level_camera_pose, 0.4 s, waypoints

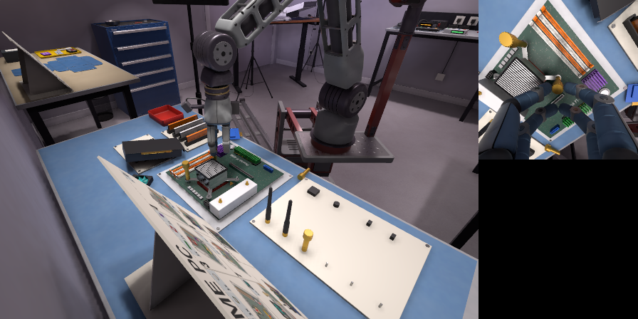R -55 361 555, 0 100 -1, -2 1 100, 17, tips 18 -17 147, 18 16 146, -18 8 144, -18 -9 143. Base. Camera 439, 0 59 81, 100 1 0
R486590389500600499498501600017t500500500i500500500m500500500r500500500 B500500500

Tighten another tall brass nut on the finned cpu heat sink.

R484590392500600499420501560019t500499500i500501500m500508502r500493502
